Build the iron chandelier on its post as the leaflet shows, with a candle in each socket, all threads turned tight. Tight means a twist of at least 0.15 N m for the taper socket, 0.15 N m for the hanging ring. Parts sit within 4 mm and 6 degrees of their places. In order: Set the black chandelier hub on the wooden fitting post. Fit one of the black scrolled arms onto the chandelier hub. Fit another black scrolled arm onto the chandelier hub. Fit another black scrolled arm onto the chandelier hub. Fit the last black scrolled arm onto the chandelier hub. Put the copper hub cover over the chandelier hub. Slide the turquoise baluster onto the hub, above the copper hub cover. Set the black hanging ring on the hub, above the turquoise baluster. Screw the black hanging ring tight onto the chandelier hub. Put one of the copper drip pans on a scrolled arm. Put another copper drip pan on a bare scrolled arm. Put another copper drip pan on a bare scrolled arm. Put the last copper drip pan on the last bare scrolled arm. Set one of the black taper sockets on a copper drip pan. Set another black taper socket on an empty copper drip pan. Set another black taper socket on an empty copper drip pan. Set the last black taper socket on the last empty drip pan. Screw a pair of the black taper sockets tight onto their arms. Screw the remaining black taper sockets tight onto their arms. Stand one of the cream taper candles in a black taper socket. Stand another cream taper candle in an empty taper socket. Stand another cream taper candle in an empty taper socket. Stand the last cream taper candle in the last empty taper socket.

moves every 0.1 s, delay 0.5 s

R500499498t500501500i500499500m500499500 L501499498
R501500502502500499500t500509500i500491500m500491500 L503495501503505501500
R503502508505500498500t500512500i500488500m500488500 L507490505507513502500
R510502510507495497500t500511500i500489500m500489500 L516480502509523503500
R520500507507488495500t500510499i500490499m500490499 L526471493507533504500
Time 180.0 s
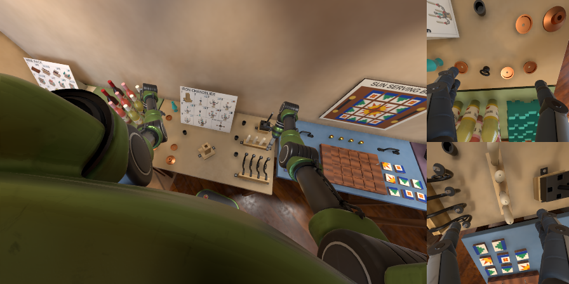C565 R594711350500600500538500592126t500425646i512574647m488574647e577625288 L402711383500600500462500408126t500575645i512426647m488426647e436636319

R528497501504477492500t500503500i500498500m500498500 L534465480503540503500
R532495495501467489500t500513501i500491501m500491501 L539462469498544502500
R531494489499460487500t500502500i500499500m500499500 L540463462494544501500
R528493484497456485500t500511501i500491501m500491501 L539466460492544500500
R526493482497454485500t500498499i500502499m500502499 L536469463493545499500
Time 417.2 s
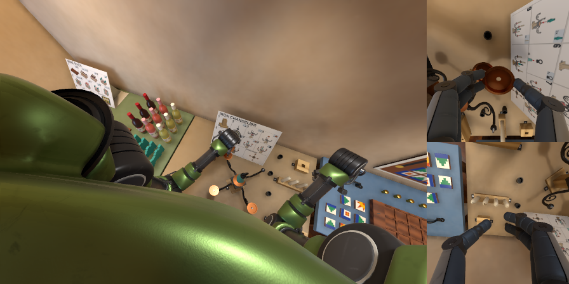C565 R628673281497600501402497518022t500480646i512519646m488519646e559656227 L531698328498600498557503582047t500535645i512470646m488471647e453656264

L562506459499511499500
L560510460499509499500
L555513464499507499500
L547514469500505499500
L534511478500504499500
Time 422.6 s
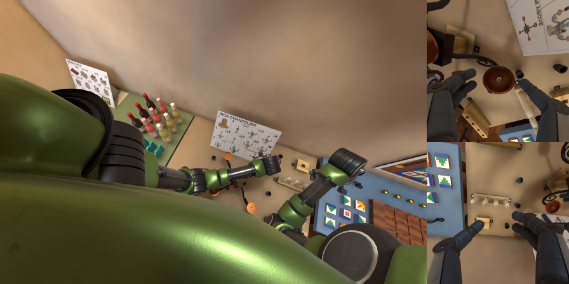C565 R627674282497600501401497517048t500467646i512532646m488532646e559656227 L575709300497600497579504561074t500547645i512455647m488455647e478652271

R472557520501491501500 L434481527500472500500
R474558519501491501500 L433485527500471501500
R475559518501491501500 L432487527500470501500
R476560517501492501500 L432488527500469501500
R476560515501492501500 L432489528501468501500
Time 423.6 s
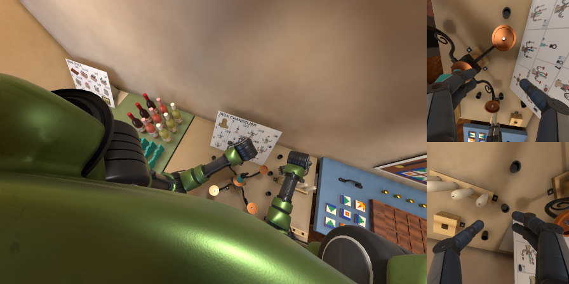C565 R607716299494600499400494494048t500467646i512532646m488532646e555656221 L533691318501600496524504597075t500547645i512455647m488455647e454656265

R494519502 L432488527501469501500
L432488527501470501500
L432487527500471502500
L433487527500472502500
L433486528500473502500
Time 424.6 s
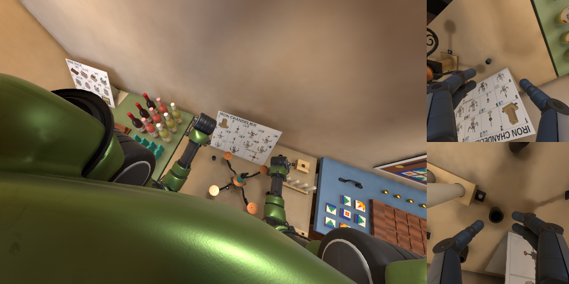C565 R600740303493600499401493487048t500467646i512532646m488532646e557656225 L479681341503600497443504582075t500547645i512455647m488455647e450655257

L449487521500489501500
L463491515500493501500
L478495509500496501500
hold
hold
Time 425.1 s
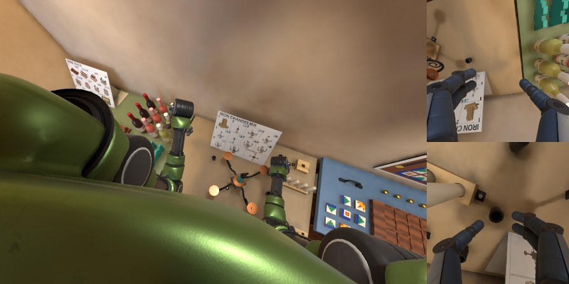C565 R600740303493600499401493487048t500467646i512532646m488532646e557656225 L453675352504600498421504562075t500547645i512455647m488455647e454656265

hold
hold
hold
hold
L501499499
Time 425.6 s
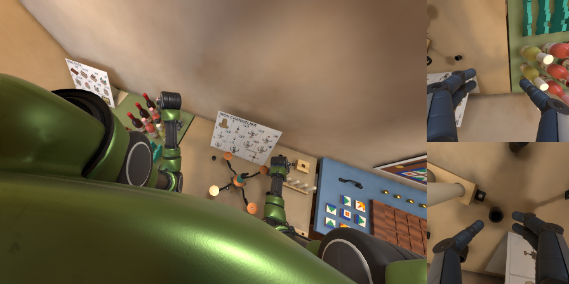C565 R600740303493600499401493487048t500467646i512532646m488532646e557656225 L443673356503600498418504556075t500547645i512455647m488455647e454656271

R501500499
L501499498
hold
hold
L500500499
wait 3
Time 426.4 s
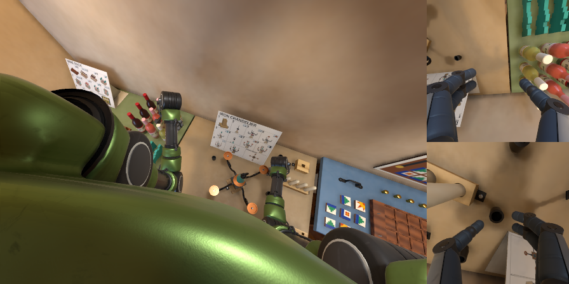C565 R600740303493600499401493487048t500467646i512532646m488532646e557656225 L443673356503600498418504556075t500547645i512455647m488455647e454656271

hold
hold
R500510500
R500521500501500501500
R500527500
R500526499
R500518499
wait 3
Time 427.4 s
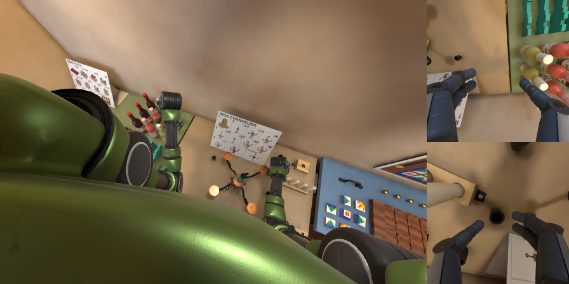C565 R601744303492600499401492487048t500467646i512532646m488532646e558656227 L443673356503600498418504556075t500547645i512455647m488455647e454656271

hold
R500500499t500505500i500495500m500495500
hold
Rt500505500
Rt500505500i500496500m500496500
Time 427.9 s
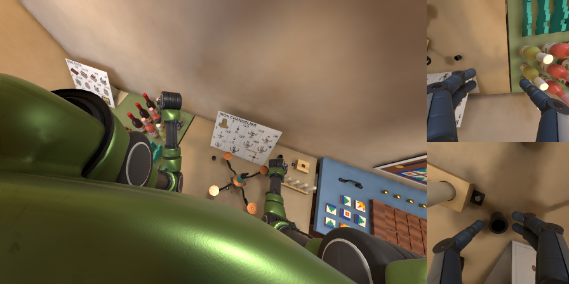C565 R601749303492600499401492487048t500467646i512532646m488532646e558656229 L443673356503600498418504556075t500547645i512455647m488455647e454656271

Rt500505500i500496500m500496500
Rt500505500i500496500m500496500
Rt500505500i500496500m500496500
Rt500505500i500496500m500496500
Rt500505500i500496500m500496500
Rt500505500i500496500m500496500
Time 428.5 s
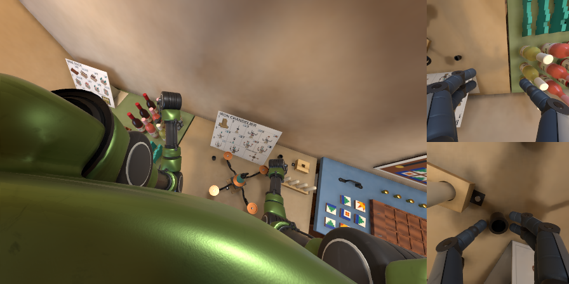C565 R601750303492600499401492487036t500473646i512526646m488526646e558656229 L443673356503600498418504556075t500547645i512455647m488455647e454656271

Rt500500499i500499500m500501500
Rt500509496i500494498m500494498
Rt500517493i500488496m500488496
Rt500524489i500483493m500482493
Ri500483494
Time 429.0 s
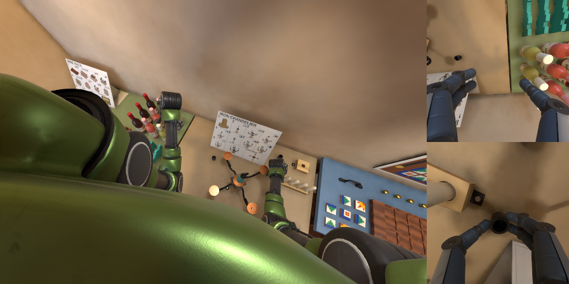C565 R601750303492600499401492487024t500480646i512521647m488521647e558656229 L443673356503600498418504556075t500547645i512455647m488455647e454656271

Rt500520491i500483494m500481494
R500493500500499500500
R500483500
R500470504500496500500m500481493
R500457510500491500500
R499449518500486500500
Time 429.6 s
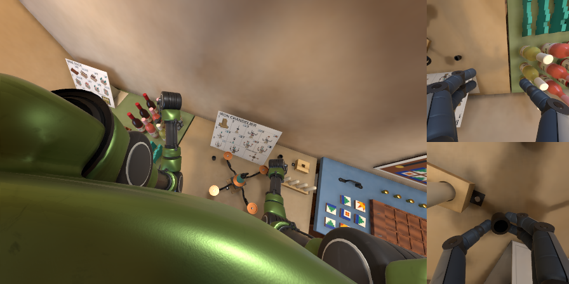C565 R601750303492600499401492487021t500483644i512520646m488521646e558656229 L443673356503600498418504556075t500547645i512455647m488455647e454656271

R497445525500481500500
R492444528500478500500
R486443529500476500500
R479443524500476501500
R473444517500478501500
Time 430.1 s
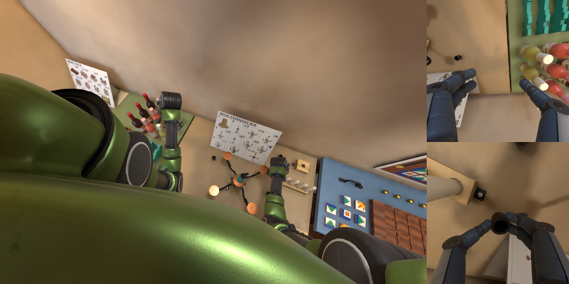C565 R601740305492600499402492481021t500483644i512520646m488521646e557656226 L443673356503600498418504556075t500547645i512455647m488455647e454656271

R466446507501482501500
R461449496501487501500
R458457483500492501500
R459466471
R464478465
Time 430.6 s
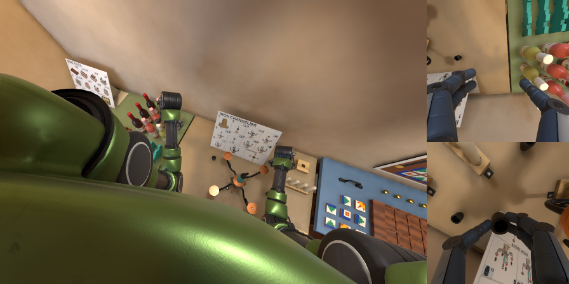C565 R596717316493600496413492452020t500483644i512520646m488521646e557656227 L443673356503600498418504556075t500547645i512455647m488455647e454656270

R473489464
R482497471
R491500482500500500500
hold
hold
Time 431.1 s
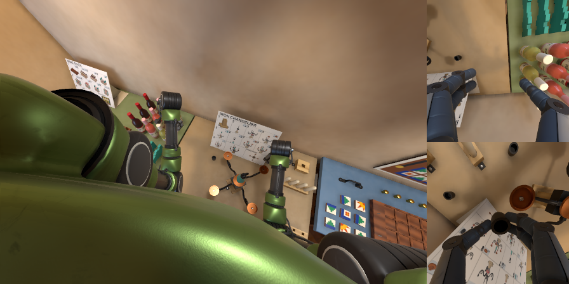C565 R580699312493600496421492439020t500483644i512520646m488521646e555656218 L443673356503600498418504556075t500547645i512455647m488455647e454656270

hold
Rt500519492i500482493m500481492
hold
R500499498
R500499497
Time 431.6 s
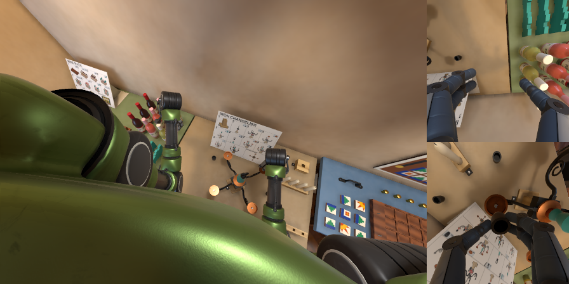C565 R574697304493600496421492439020t500483644i512520646m488521646e555655211 L443673357503600498418504556075t500547645i512455647m488455647e454656271

hold
hold
hold
hold
hold
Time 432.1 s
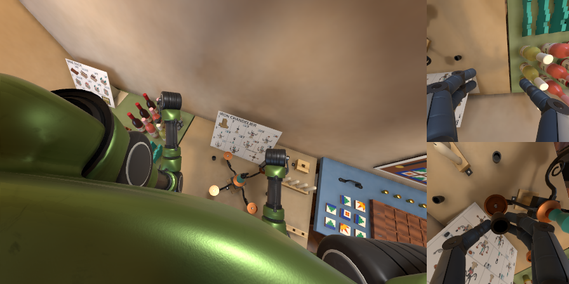C565 R574697303493600496421492439020t500482644i512520646m488520646e555655210 L443673356503600498418504556075t500547645i512455647m488455647e454656271

hold
R504505495499500500500
R508511492499500501500
R508515492498500501500
R506515494
R503513497
R501510498
R500508499
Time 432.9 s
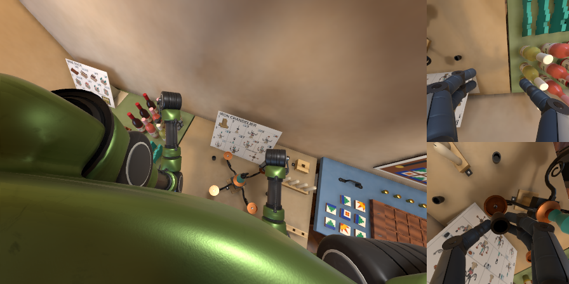C565 R575698303493600495421491439020t500482644i512520646m488520646e554655210 L443673356503600498418504556075t500547645i512455647m488455647e454656271

R500507498
R500505498
hold
hold
hold
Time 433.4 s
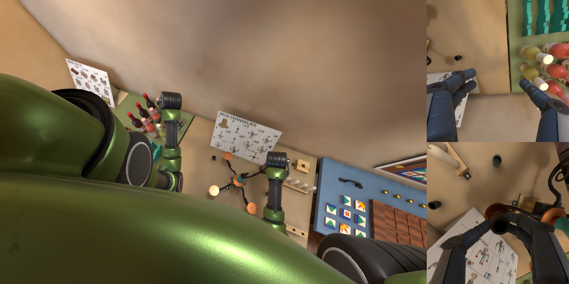C565 R577704301492599494421490439020t500482644i512520646m488520646e554655209 L443673356503600498418504556075t500547645i512455647m488455647e454656271

hold
hold
R499500500
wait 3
R500500499500513500500
R500500498500528500500
R500500497500546500500t500519493i500483494
R500500497500556500500
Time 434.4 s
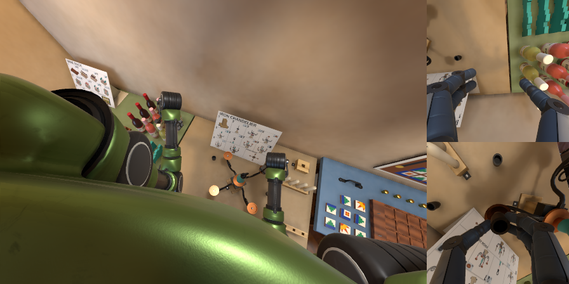C565 R577705301492599494421490439020t500482644i512520646m488520646e554655209 L443673356503600498418504556075t500547645i512455647m488455647e454656271

R500500497500557499500
R500500497500550499500
R500499498499533499500
R499499498499518500500
hold
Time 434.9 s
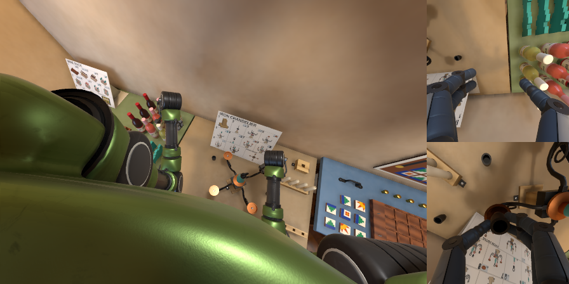C565 R577706301490599498403489476020t500482645i512519645m488520646e555655212 L443673356503600498418504556075t500547645i512455647m488455647e454656271

hold
R500500499
hold
Rt500510496i500492497m500491497 Lt500491500i500508500m500508500
Rt500499500i500499500m500499500 Lt500488500i500512500m500512500
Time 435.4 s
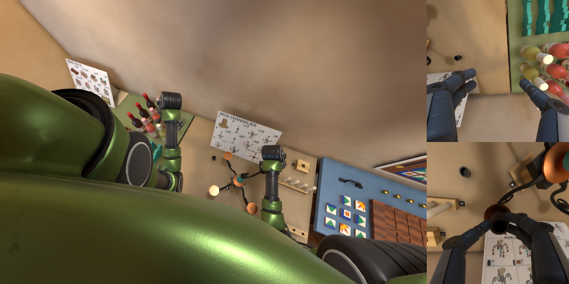C565 R577705300491600502403490521020t500481645i512519645m488520645e555656217 L443673356503600498418504556075t500547645i512455647m488455647e454656271

Rt500498500i500501500m500501500 Lt500488500i500512500m500512500
Rt500498500i500503500m500503500 Lt500497500i500502500m500502500
Rt500497500i500504500m500504500 Lt500493499i500505499m500505499
Rt500491500i500509500m500509500 Lt500498500i500502500m500502500
Rt500488500i500510500m500510500 Lt500493499i500506499m500506499
Rm500507500 Lt500498500i500501500m500502500
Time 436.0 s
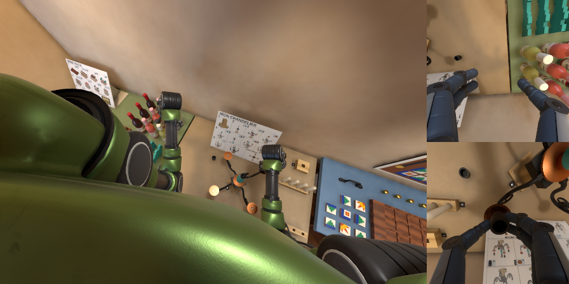C565 R577705300490600502403490522023t500480645i512520646m488520646e556656218 L443673356503600498418504556059t500538645i512463647m488462647e454656271

Rt500495500i500505500 Lt500501500m500500501
Ri500502501m500501501 Lt500503501m500499501
R500494499 L505504496500501500500m500499500
R500483499 L513514493500502500500
R504469497 L523526488500505500500
